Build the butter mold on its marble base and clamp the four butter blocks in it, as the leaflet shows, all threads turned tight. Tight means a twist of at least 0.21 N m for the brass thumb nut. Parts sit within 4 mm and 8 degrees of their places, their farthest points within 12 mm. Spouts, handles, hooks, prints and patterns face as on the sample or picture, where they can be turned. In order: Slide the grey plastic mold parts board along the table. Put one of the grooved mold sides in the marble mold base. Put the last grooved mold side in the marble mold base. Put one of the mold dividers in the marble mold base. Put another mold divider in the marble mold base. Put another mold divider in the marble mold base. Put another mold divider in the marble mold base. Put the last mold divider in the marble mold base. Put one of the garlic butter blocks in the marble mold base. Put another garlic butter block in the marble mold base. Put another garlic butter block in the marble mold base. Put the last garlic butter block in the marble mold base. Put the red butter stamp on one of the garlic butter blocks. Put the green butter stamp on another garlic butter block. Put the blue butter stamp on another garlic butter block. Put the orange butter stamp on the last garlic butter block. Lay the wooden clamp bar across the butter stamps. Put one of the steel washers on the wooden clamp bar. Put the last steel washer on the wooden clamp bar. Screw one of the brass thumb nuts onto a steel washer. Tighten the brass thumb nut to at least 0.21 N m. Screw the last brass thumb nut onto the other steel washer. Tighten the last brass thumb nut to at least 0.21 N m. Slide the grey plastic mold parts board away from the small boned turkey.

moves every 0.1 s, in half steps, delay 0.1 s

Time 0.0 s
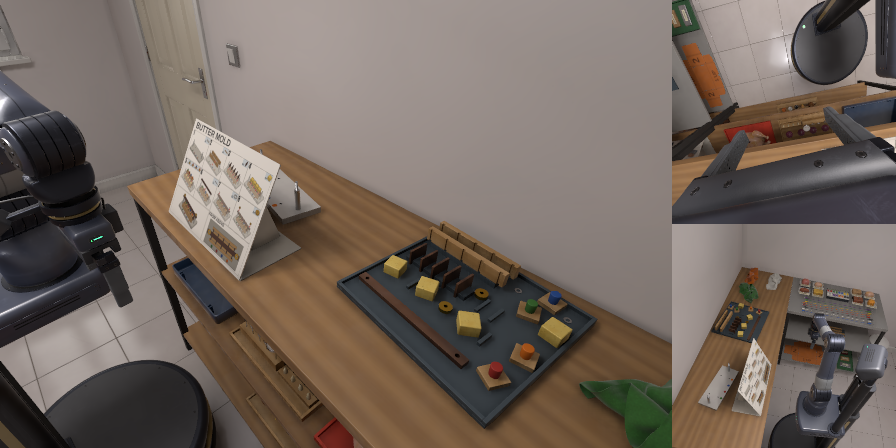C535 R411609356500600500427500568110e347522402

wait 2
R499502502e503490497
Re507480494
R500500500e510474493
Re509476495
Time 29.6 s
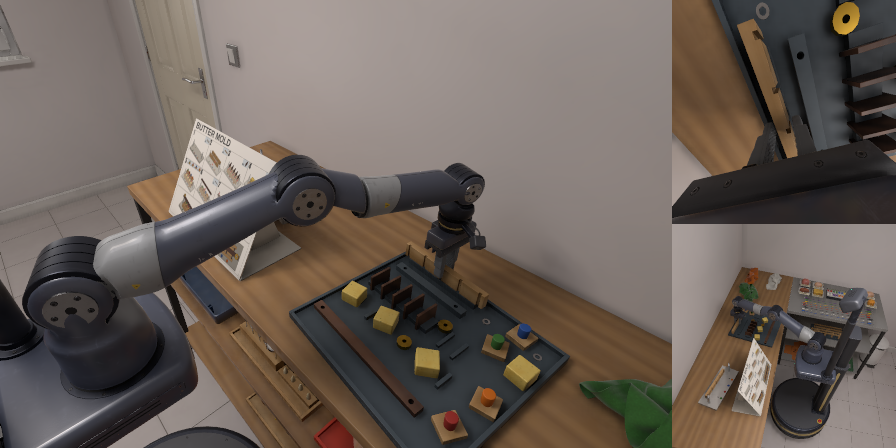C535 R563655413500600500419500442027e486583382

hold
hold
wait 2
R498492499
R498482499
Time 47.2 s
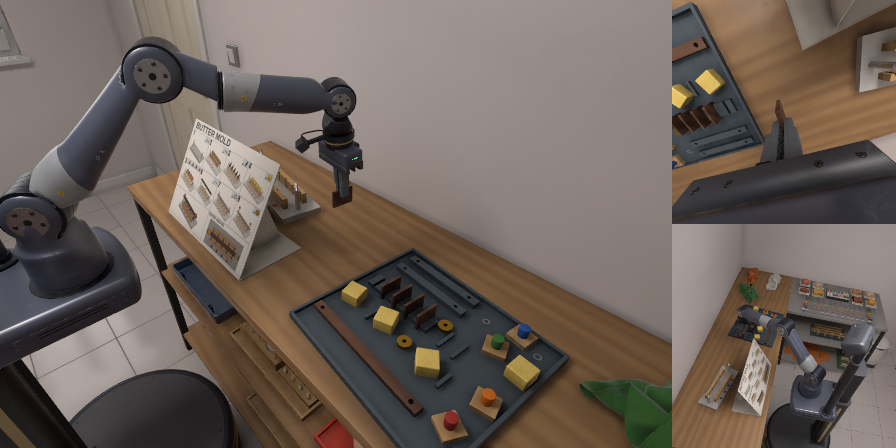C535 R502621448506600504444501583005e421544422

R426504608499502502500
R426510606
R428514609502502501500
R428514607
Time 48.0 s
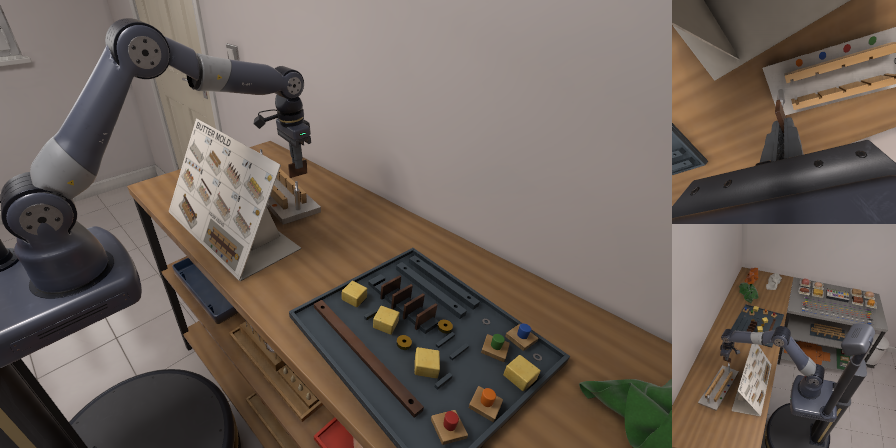C535 R471626495506600503447500585005e406539443

R429520605
R428522607
R429524605502502501500
R429526603
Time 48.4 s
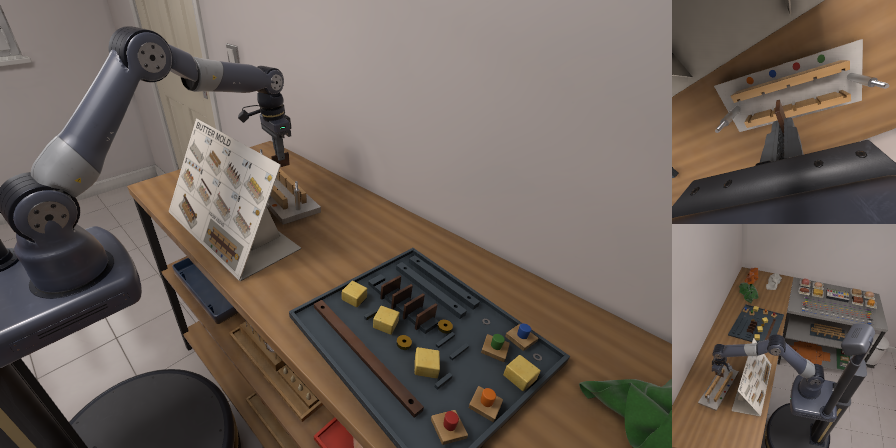C535 R456631519506600503448501585005e401544455

R434532596
R442536586
R458536562
R478534533
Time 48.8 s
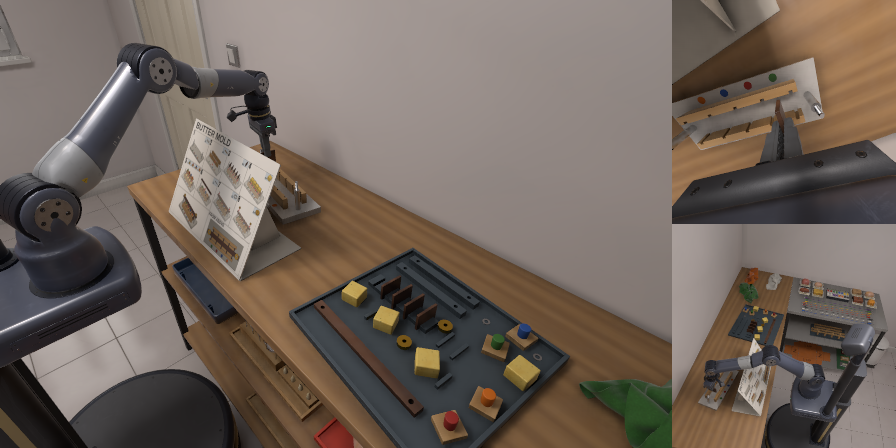C535 R442639539506600503448501586005e396554468

R492524510
hold
R499498497500502500500
hold
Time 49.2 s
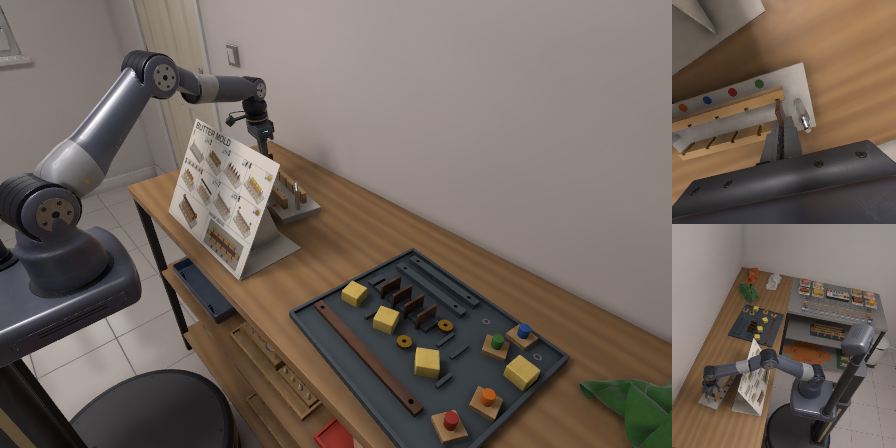C535 R440643542506600503449500586005e396558472

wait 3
R501498496
R502498494
hold
R501498496
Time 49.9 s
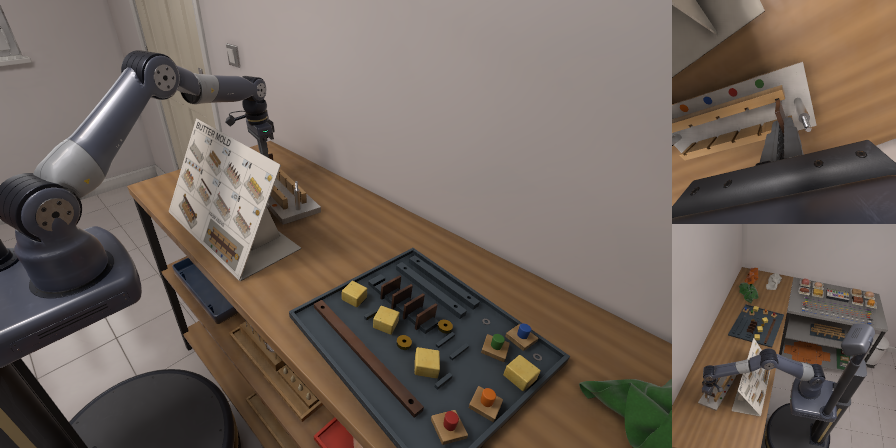C535 R441643542506600503449501586005e396558471

hold
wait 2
R499502497
R499504497
R501506498
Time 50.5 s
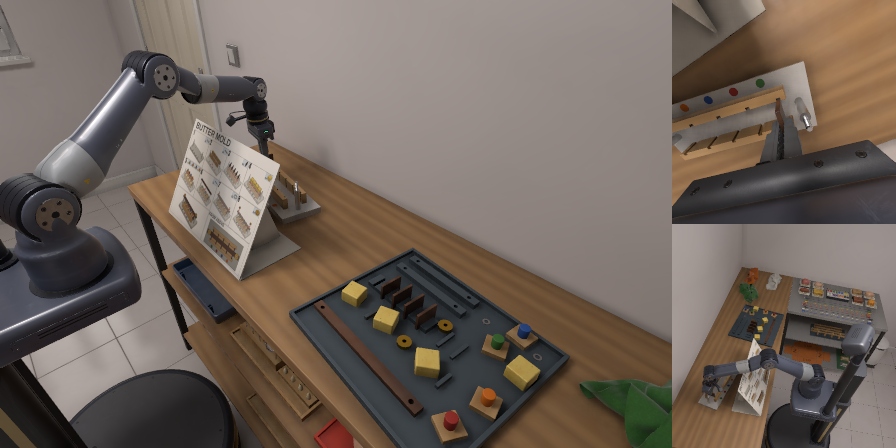C535 R441643542506600503449501586005e396558472

R501508496
R501508496
R499508497
R499510497
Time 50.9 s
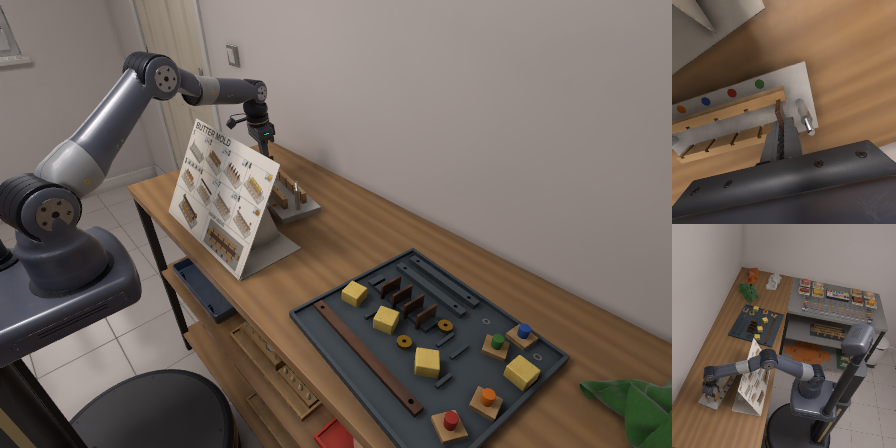C535 R441645542506600503449500586005e396559472

R499510497
R501508498
R501508498
R499508496
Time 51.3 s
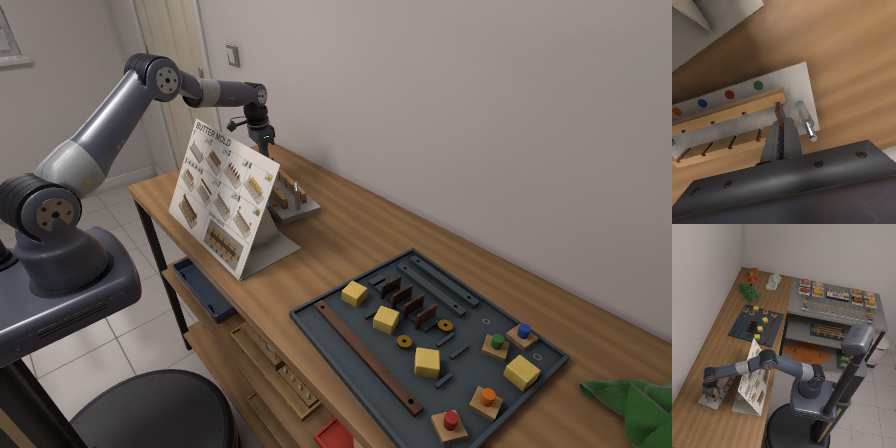C535 R441647542506600503449501586005e396560472

R499508496
R501508498
R501510498
R499508497
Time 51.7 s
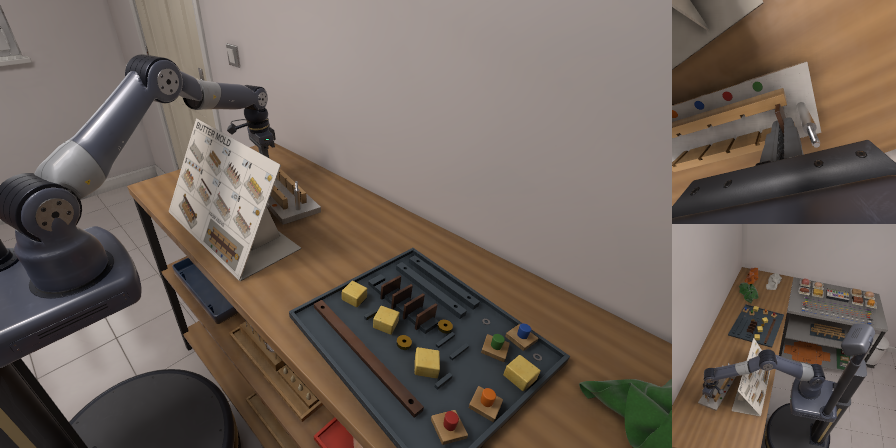C535 R441650542506600503449500586005e397561473

R499508497
R499508497
R501508496
R501508496
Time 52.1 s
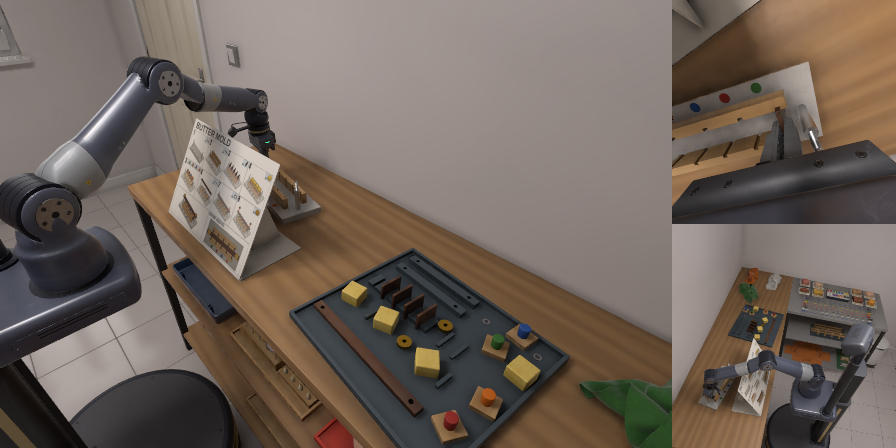C535 R441652542506600503449500586005e397562473

R499508497
R499506497
hold
hold
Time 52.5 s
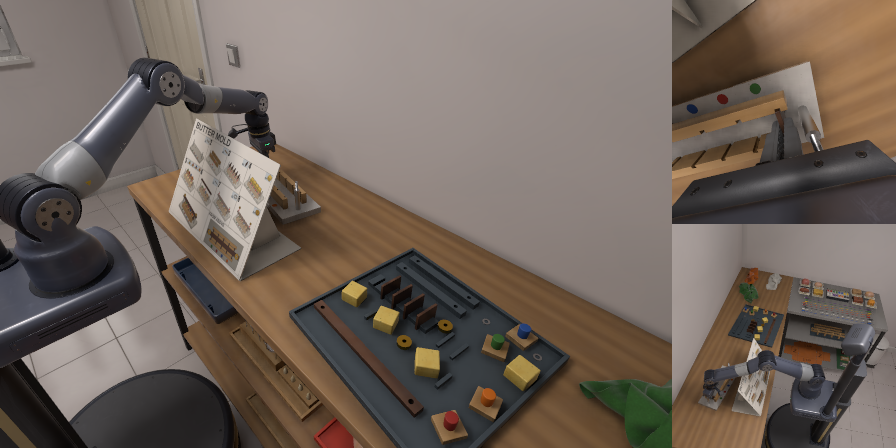C535 R441653542506600503449500586005e397562473

R501498498
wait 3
R499498497500500500510
R499498497500500500507
hold
hold
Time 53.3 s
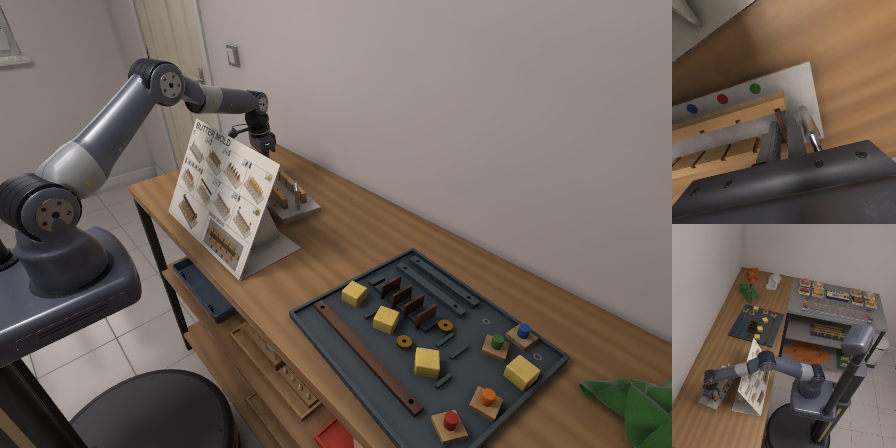C535 R441653542506600503449501586014e397563473

R501496498
R501482498
R501462496
R508436482
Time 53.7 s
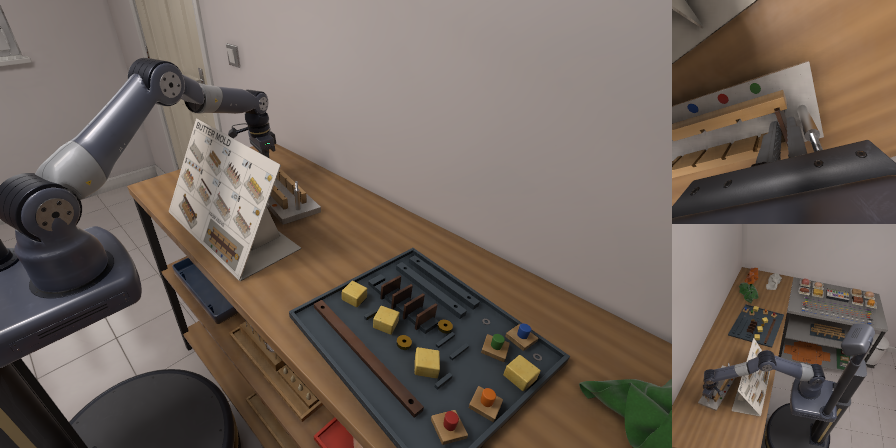C535 R441652542506600503449501586012e397562473

R521418463
R536418436
R550432414
R559446400499498502500
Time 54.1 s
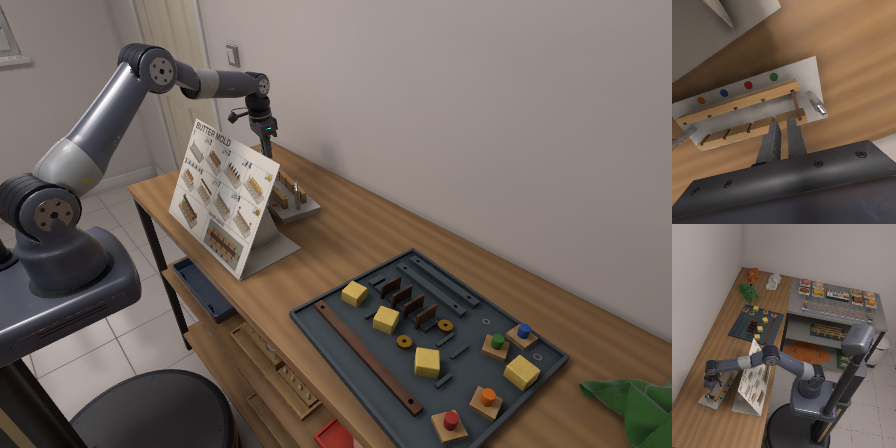C535 R446637535506600503449500586012e397552466

R561458394499496502500
R562468390
R565474389497498501500
R567478390497498501500
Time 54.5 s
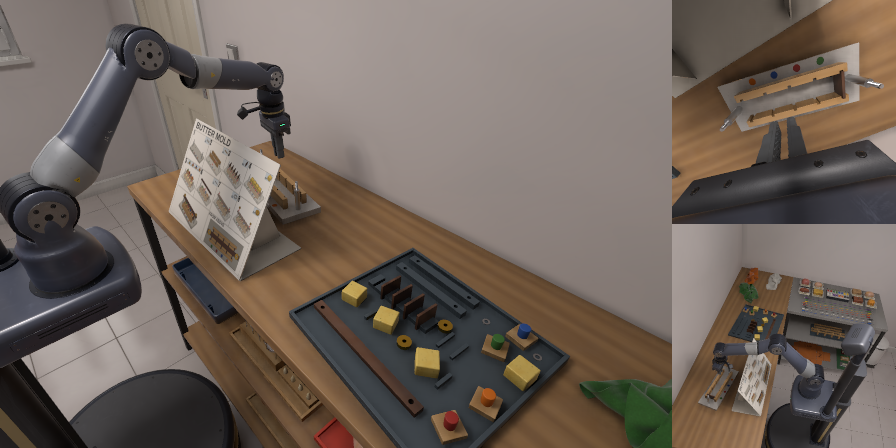C535 R459627512505600503447500585012e401542452

R565484389497498501500
R565484387
R565488387499498502500
R567488388499498502500
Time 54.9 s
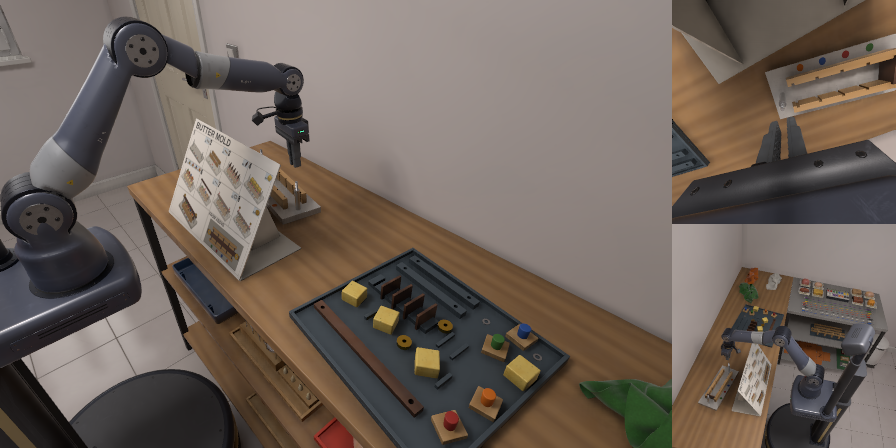C535 R474624488504600502446500584012e406538441

R567490388497498501500
R565494389497498501500
R565496389498498499500
R565502387498498499500
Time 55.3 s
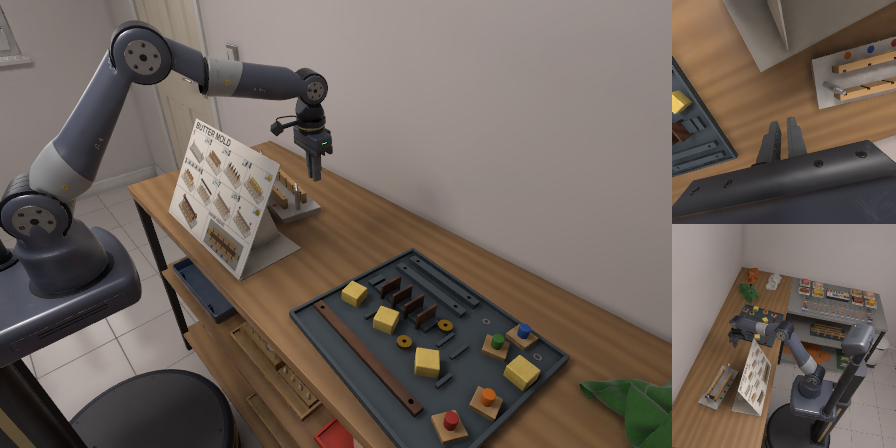C535 R488622464502600501445500583012e413539430

R565508389499496502500
R564520391
R563532395498498499500
R559550400
